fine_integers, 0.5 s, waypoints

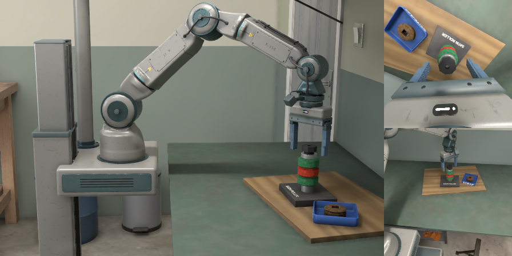R 599 -252 159, 0 -1 -100, -64 77 -1, 92. Base. Camera 193 -1747 549, 5 98 -22, 100 -5 0
59894,-25233,15880,10721,-29526,86,9205,0,0,0

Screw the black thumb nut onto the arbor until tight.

56954,-23910,21420,12781,-28719,113,11000,-1,0,-6
